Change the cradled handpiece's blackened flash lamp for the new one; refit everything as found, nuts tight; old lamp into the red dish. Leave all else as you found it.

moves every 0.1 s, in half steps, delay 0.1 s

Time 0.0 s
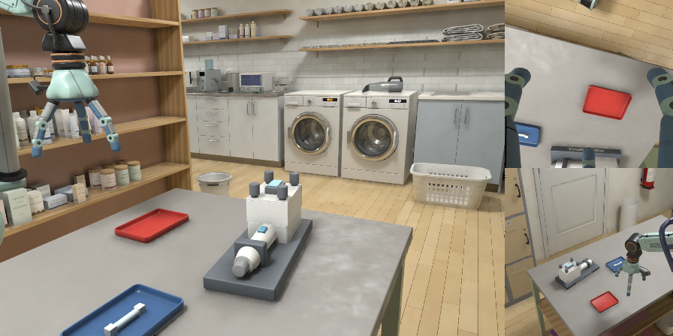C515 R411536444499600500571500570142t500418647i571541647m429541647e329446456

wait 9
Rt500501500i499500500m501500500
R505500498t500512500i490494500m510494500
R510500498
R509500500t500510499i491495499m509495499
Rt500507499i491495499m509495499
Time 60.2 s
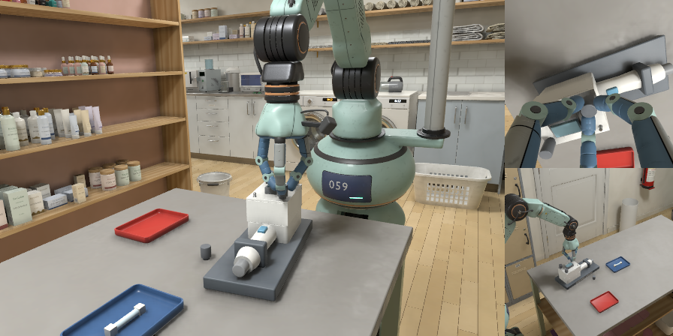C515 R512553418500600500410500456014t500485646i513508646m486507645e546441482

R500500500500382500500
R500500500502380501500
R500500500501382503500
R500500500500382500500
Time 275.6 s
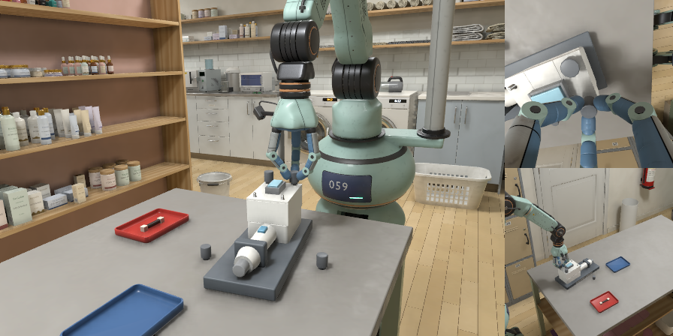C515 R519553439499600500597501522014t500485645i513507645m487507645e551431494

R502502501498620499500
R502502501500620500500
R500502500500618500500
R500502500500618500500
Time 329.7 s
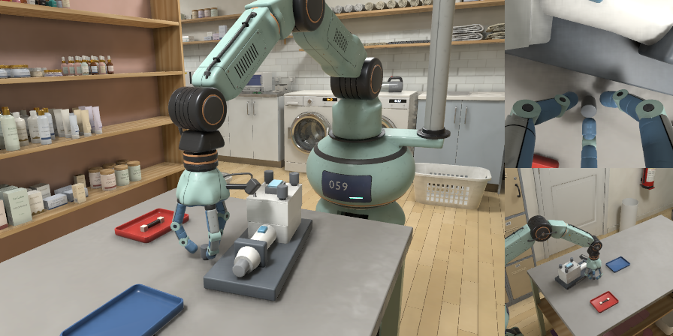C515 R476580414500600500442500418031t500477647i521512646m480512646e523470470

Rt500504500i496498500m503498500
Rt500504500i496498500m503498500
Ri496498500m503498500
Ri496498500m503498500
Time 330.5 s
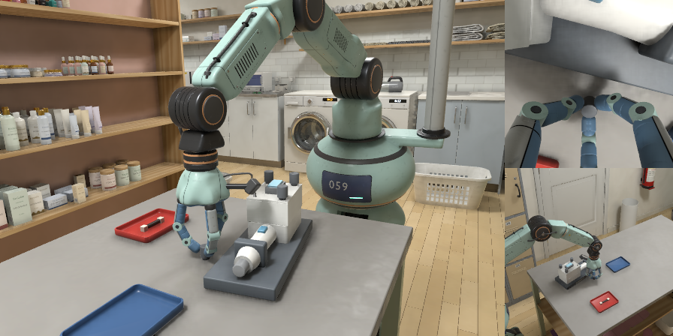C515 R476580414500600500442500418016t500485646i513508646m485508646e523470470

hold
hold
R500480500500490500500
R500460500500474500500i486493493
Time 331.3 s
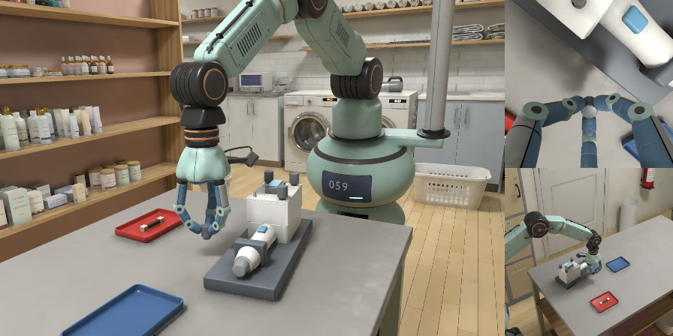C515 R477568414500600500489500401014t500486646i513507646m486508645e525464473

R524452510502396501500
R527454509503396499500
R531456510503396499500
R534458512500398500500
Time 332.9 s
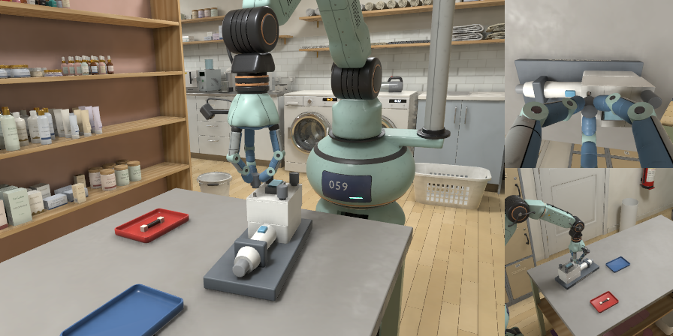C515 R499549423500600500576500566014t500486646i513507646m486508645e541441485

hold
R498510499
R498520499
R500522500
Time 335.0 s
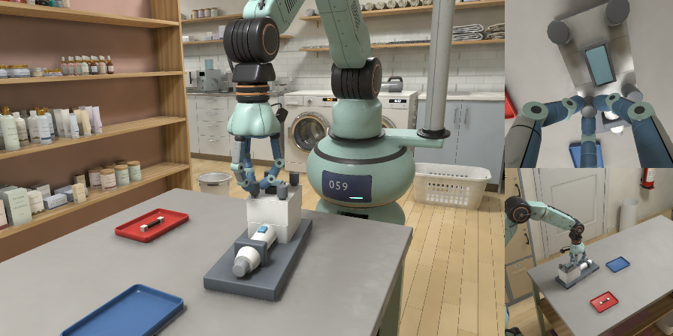C515 R499553423500600500527500404014t500486646i513507645m486508645e540442483

R500504500501620498500
R500504500500620500500
R500502500500620500500
R500502500500620500500
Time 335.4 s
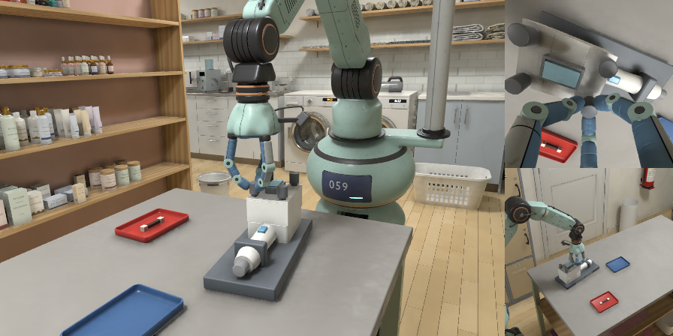C515 R499553423500600500442500419014t500486645i513507645m486508645e540442483

R500504500500620500500
R500502500498618499500
R500502500498618499500
R500502500500618500500
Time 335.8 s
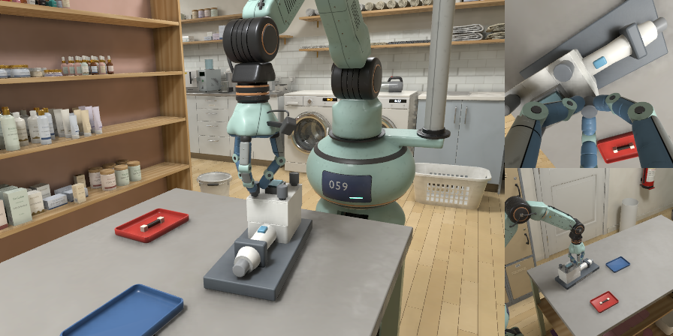C515 R499553422500600500400500494014t500486645i513507645m486508645e540442483

R500502500500618500500
R499502502500618500500
R501502503500620500500
R502502501500618500500t500512494i486495493
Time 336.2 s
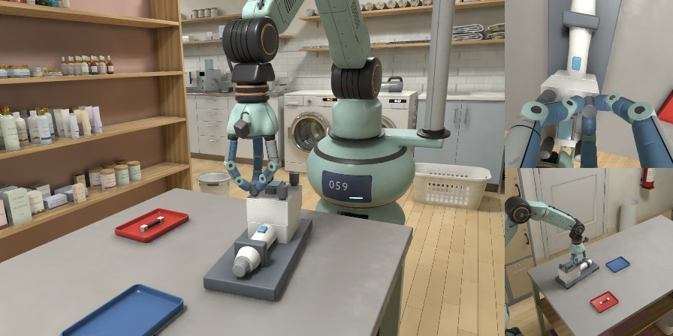C515 R499553422500600500433500574014t500486645i513507645m486508645e540442483

R502502501500618500500
R502502501500614500500t500509496i489496495m509494495
R502500501500592500500t500503499i496498499m503498499
R502496501500560500500t500499500i501500500m499500500
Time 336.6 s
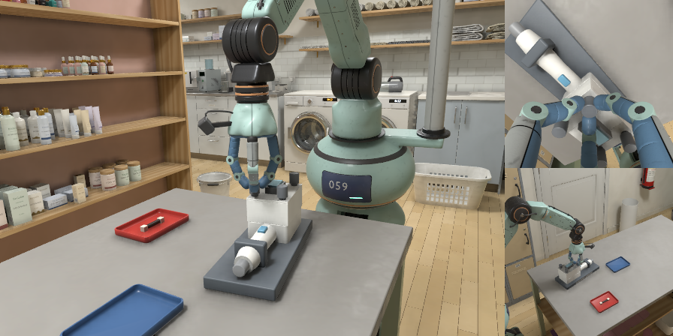C515 R499553422500600500511500599014t500486646i514507646m487508645e540442483

R502496501500512500500t500497500i502502500m497501500
R502498501500464500500t500496499i503503499m496502499
R502498501500422500500m497502500
R500500500500396500500t500498500m498501500
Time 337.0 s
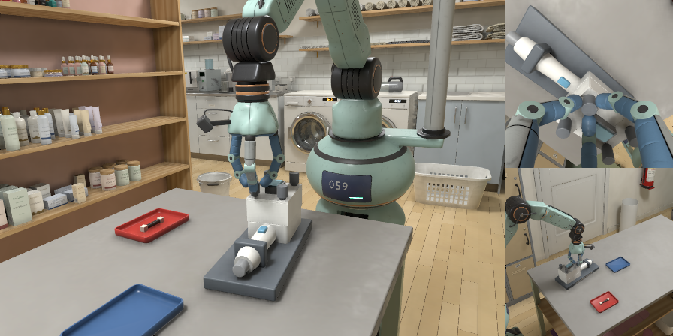C515 R499552423500600500508500600021t500482646i517509646m484510645e540442483

R500500500500384500500t500498501i501501501m499501501
R500500500500382500500t500498501i501501501m498501501
R500500500500382500500t500498501i501501501
R500500500500382500500i501501500
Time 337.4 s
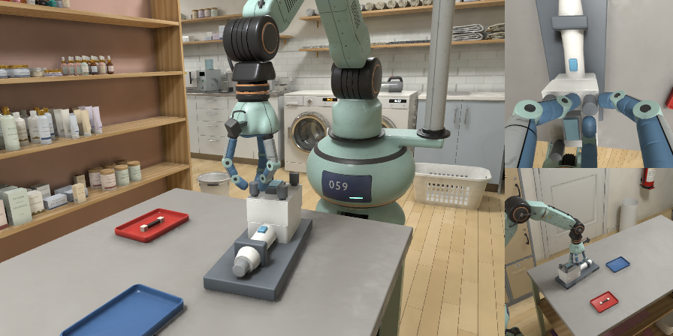C515 R500552422500600500429500570026t500479646i518510646m482511646e540442483

R500500500500382500500
R500500500500382500500t500499500i501501500
R500500500500382500500
R500500500500384500500
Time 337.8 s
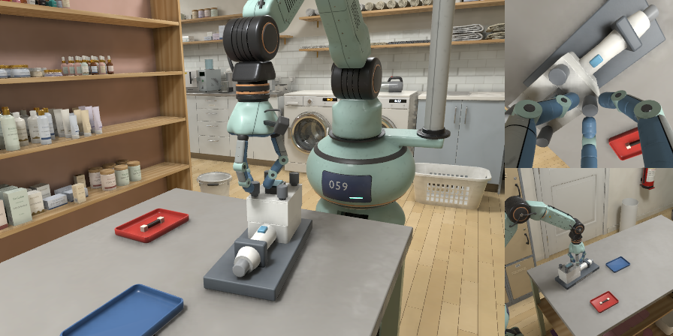C515 R500552422500600500401500489028t500478647i519511646m481511646e540442483

R500500500500382500500
R498500499502382501500
R498500499502382501500
R500500500500382500500
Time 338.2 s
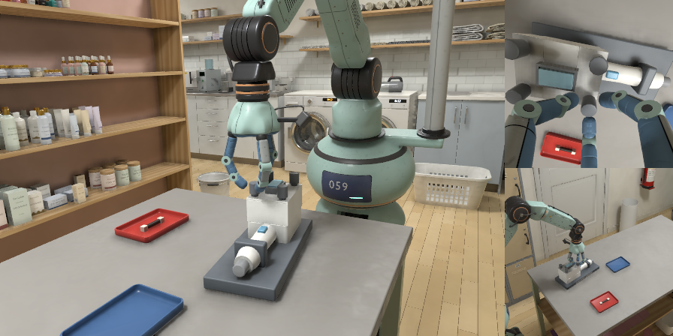C515 R499552422500600501446500416028t500478647i520511646m481511646e540442483

R500500500500382500500
R500500500500382500500
R500500500500382500500
R500500500500382500500
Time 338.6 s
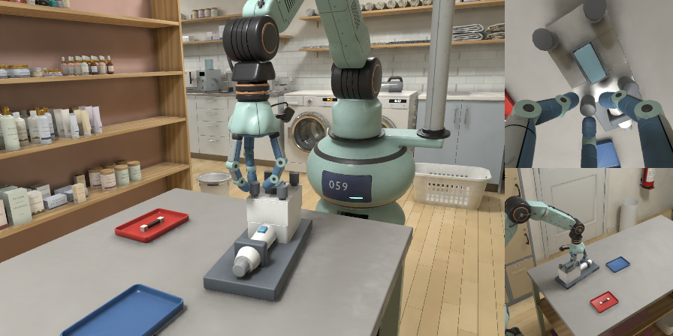C515 R499552422500600500520500402028t500478647i520511646m481511646e540442483

R500500500500382500500
R500500500502382501500
R500500500502382501500
R500500500500382500500
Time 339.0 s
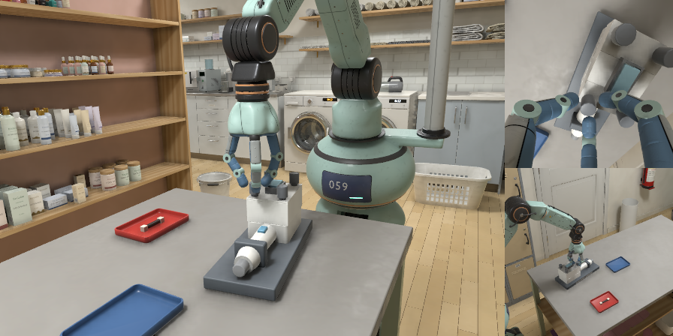C515 R499552422500600501594500465028t500478647i520511646m481511646e540442483

R500500500500382500500
R500500500500386500500t500505500i496498500m503498500
R500502500500410500500
R500504500500436500500t500505500m504498500
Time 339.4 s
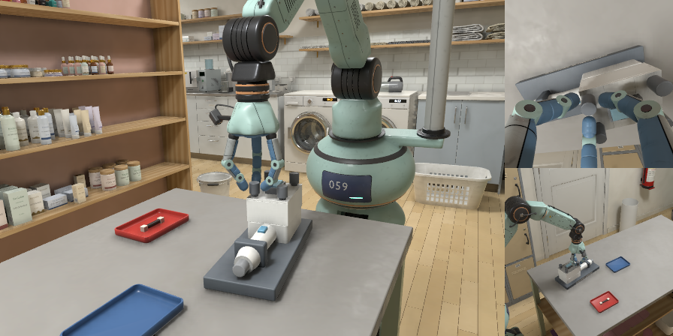C515 R499552422500600501588500547025t500480647i518510646m482511646e540442483

R500504500500466500500t500504500i496498500m504498500
Rt500502499i498499499m502498499
Rt500506497i493496496m507496496
Rt500510495i488493493m511493493
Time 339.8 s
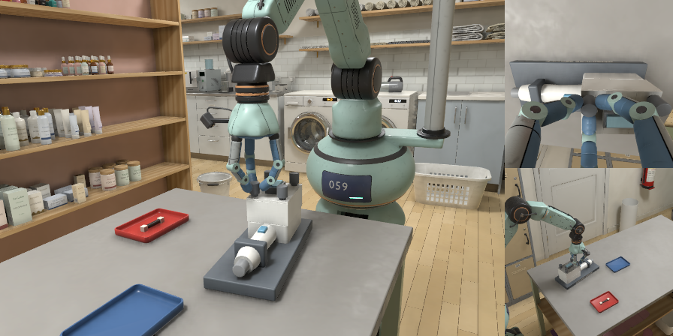C515 R499553422500600501576499565018t500483647i515509646m486508646e540443483

R502500501500504500500t500510495i488493493m511493493
R502498501500522500500t500507496i491495495m507496496
R500498500500548500500i492495496
R500498500500580500500t500509496i490494495m508495496
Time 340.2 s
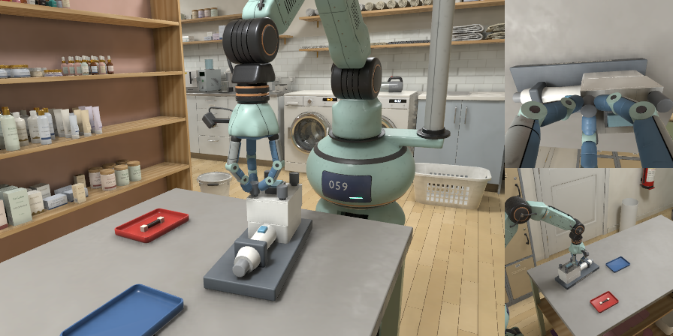C515 R499553422500600501583500556015t500484646i514508645m487508645e540442483

R500498500500606500500t500508497i491496496m507495497
R502498501500614500500t500509496i490495495m508494496
R502498501500616500500t500510495i488494493m510493494
R502498501500618500500t500512494i487493493m512493493
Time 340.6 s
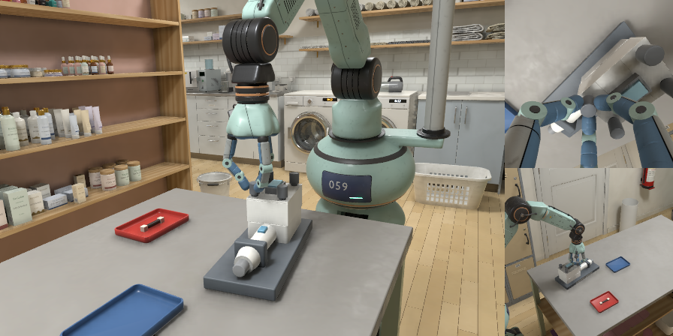C515 R499553422500600501598500481015t500484646i514507645m487507645e540443483

R502498501500618500500
R502498501500618500500
R502498501500618500500
R502498501500618500500
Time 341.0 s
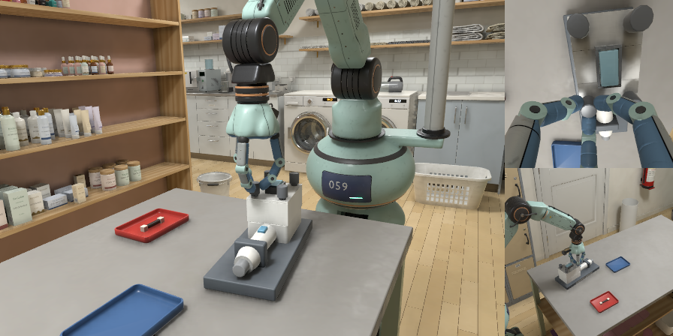C515 R499553422500600501556501417014t500484646i513507645m487507645e540443483

R502498501498618499500
R502498501498618499500
R502498501500618500500
R503498499500618500500
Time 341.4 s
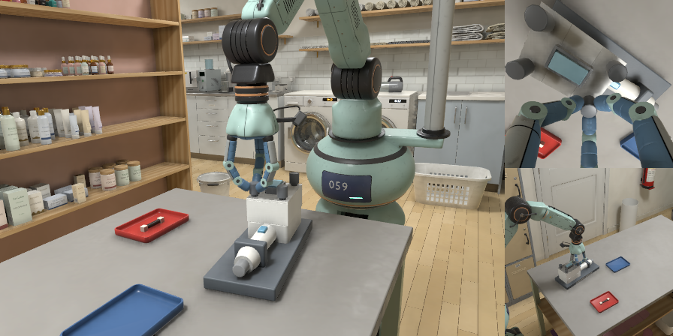C515 R499553423500600500461500408014t500485646i513508645m487508645e540442483

R503498499500620500500t500511495m511491493
R503498499500618500500
R503498499498618499500
R503498499498618499500
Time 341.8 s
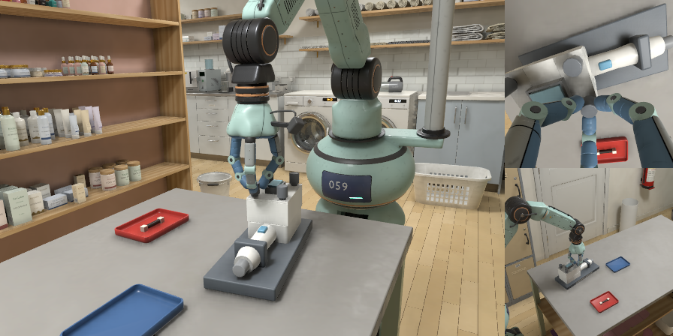C515 R499553423500600501404500473014t500485646i513508645m487508645e540443483

R502498501500616500500
R501498498500618500500
R501498498500618500500
R502498501500618500500
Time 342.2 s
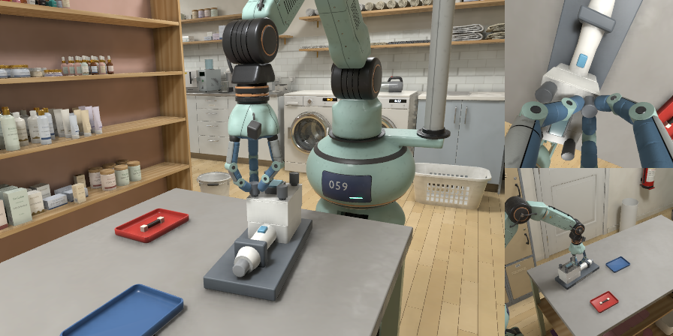C515 R499553423500600501419500558014t500485646i513508645m487508645e540443483

R502498501500616500500
R500498500500618500500
R500496500499614502500t500508496i490494495m509493495
R500494500499592502500t500503499i497498499m503498499
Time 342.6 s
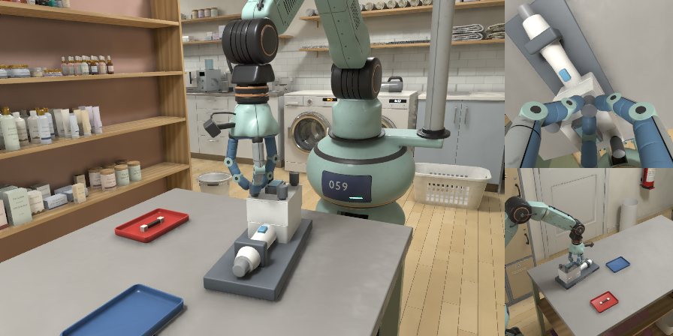C515 R499553423500600501482499598014t500485646i514508645m487508645e540443483

R500492500500562500500t500499500i501501500m499501500
R500494500500512500500t500497500i503502500m497501500
R500496500500464500500t500496499i503502499m497502499
R502500501500422500500
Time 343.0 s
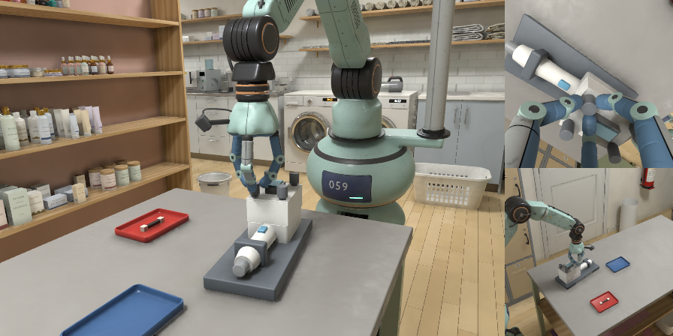C515 R499552422500600500521500598019t500482646i516509646m485509646e540442483

R500500500500396500500t500497500i502501500m498501500
R500500500500384500500t500498501i502501501m497501501
R500500500500382500500t500498501
R500500500500382500500
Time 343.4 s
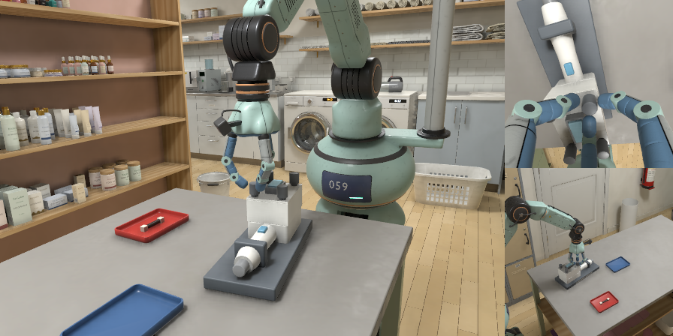C515 R499552422500600500446500584026t500479646i518511646m483510645e540442483

R500500500502382501500m498501501
R500500500502384501500
R500502500500382500500
R500500500500382500500
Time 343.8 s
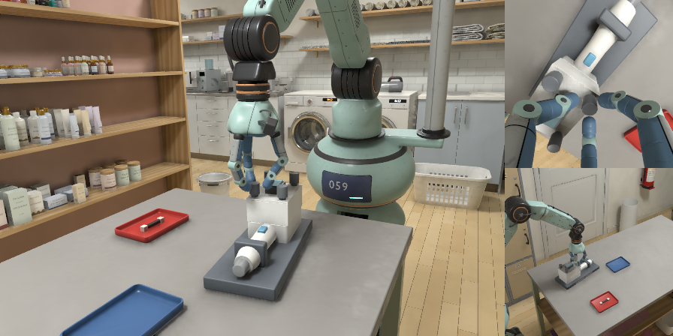C515 R499552422500600500401500512028t500478647i519511646m481511646e541442483

R500500500500382500500
R500500500500382500500
R500500500502382501500
R500500500502382501500
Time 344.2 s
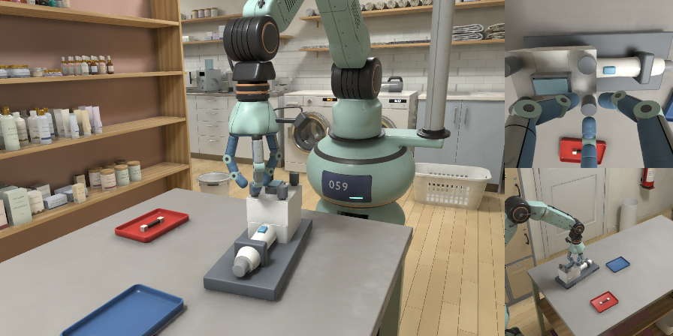C515 R499552422500600500429500430028t500478647i519511646m481511646e540442484

R500500500500382500500
R500500500500384500500
R500500500502380501500
R500500500502382501500
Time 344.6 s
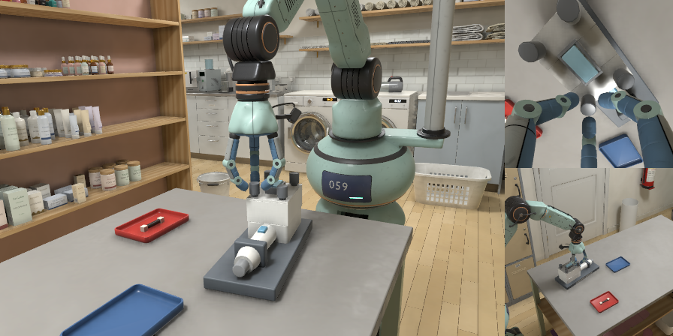C515 R499552422500600500509500400028t500478647i519511646m481511646e540442484

R500500500500382500500
R500500500500382500500
R500500500502382501500
R500500500502384501500
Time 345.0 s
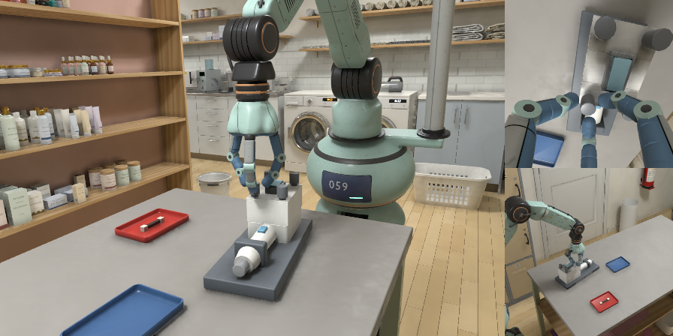C515 R499552423500600500583500445028t500478647i519511646m481511646e540442483

R500500500500382500500
R500500500500382500500
R500500500500386500500t500505500i497498500m504498500
R500502500500408500500
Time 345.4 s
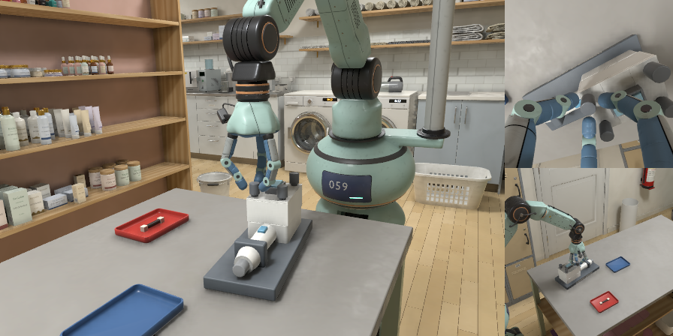C515 R499552422500600500595500530028t500478647i519511646m481511646e540442483

R500504500500436500500t500505500i496498500m504497500
R500502500500466500500t500503500i496498500m504497500
Rt500503499i497498499m503498499
Rt500507496i492495495m508495495
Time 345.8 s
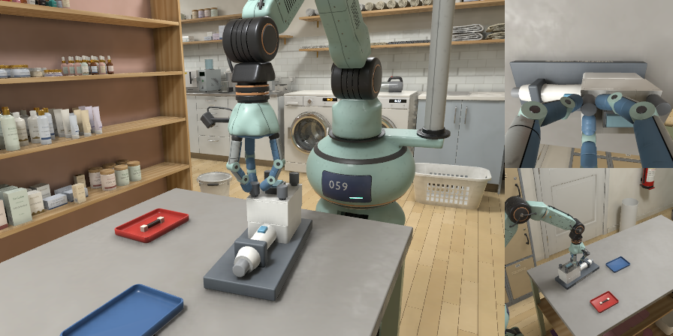C515 R499553422500600500576500565018t500483647i515509647m485508647e540442483

Rt500511494i488493492m512493492
R500500500500504500500i488493493m512493493
R500498500500522500500t500509496i490494495m509495495
R500498500500548500500
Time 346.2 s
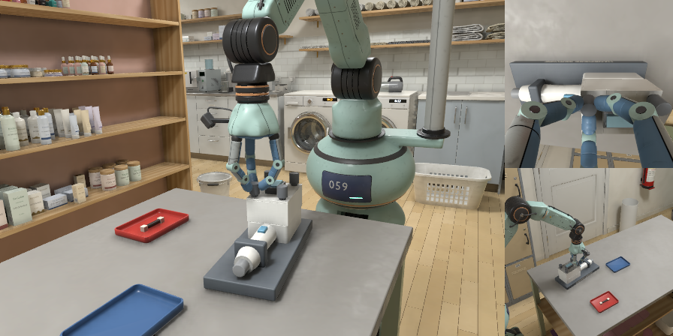C515 R499553422500600500577500564014t500484646i513508645m488507645e540442483

R500498500500580500500
R500498500500604500500m508494495
R502498501500616500500i489494494m509493495
R502498501500618500500t500511494i487493492m511492493
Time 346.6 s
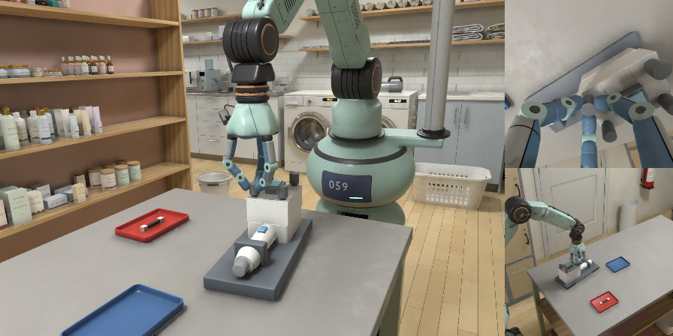C515 R499553422500600500600500503015t500484646i514508645m488507645e540442483

R502498501500620500500t500513493i486492491m513492492
R500498500500618500500i485491491m514492491
R502498501500618500500i486491491
R502498501500620500500
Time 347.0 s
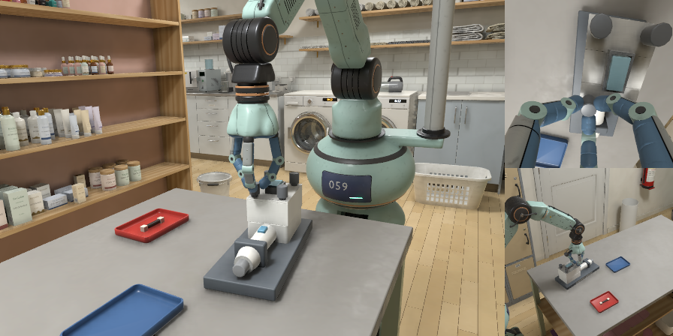C515 R499553422500600501566501425014t500484645i513508645m487507645e540442483

R502498501498618499500
R502498501498618499500
R502498501500618500500
R502498501500618500500
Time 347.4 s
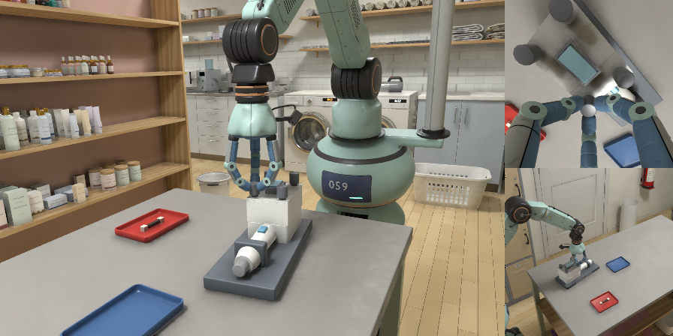C515 R499553422500600500482500402014t500485645i513508645m487507645e540442483

R502498501500618500500
R502498501498616499500
R503498499498618499500
R503498499500618500500
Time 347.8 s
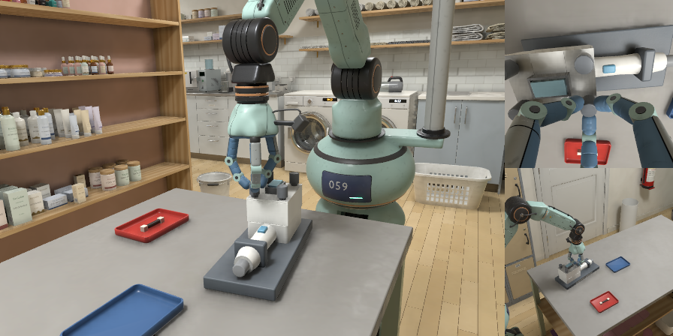C515 R499553423500600500418500443014t500485645i513508645m487508645e540442483

R503498499500618500500
R503496499498616499500m513490491
R503496499498618499500
R503498499500618500500
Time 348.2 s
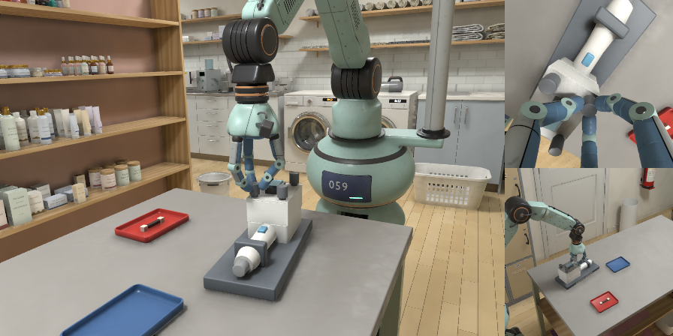C515 R499553423500600500408500538014t500485645i513508645m488508645e540442483

R503496499500618500500
R501496498500618500500
R501496498500618500500
R501496498499614502500t500509495i489492493m510492494
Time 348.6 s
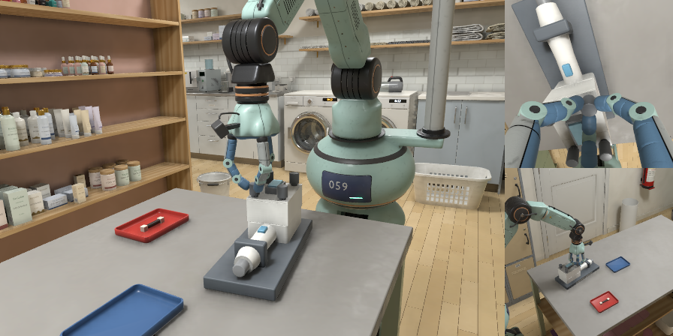C515 R499553423500600501472499596014t500485645i513508645m488508645e540443483

R500494500499590502500t500503499i496497498m503497498
R500492500500562500500t500499500i501501500m499501500
R500492500500512500500t500497500i502502500m497502500
R500496500500462500500i502502500
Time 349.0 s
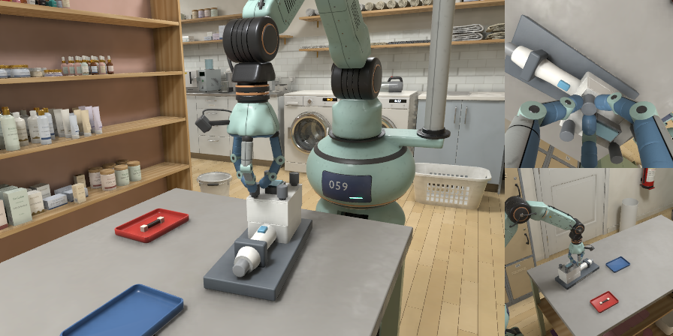C515 R499552422500600501528499596017t500483646i515509646m486509645e540442483

R502500501500422500500
R500502500500398500500t500498500m498501500
R500500500500388500500t500497501i502501501m497501501
R500500500500386500500i503501501m497501501
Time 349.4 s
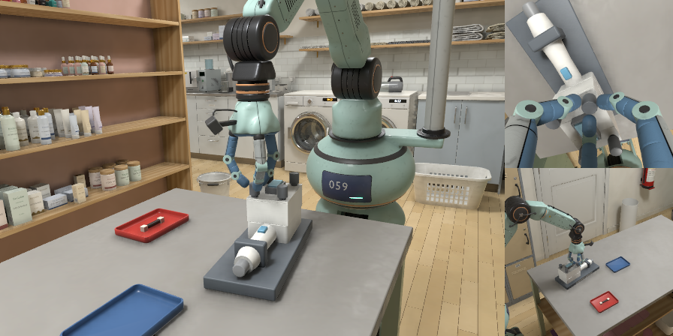C515 R499552422500600500468500595022t500481646i516510646m484510645e540442483

R500500500500384500500t500498501m497501501
R500500500500384500500m498501501
R500500500502386501500t500499500
R500500500502384501500
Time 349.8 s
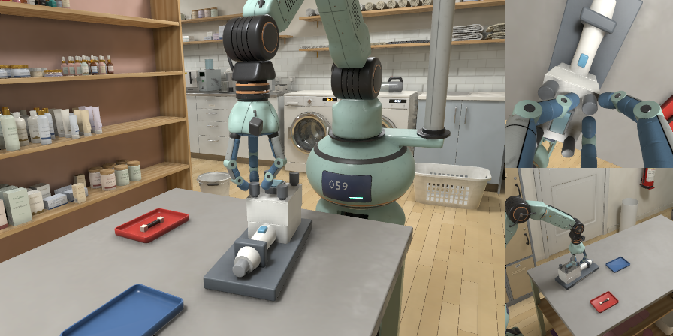C515 R499552422500600500407500537027t500478647i519511646m481511646e540442483

R500500500500384500500
R500500500500386500500
R500500500500386500500
R500500500500386500500
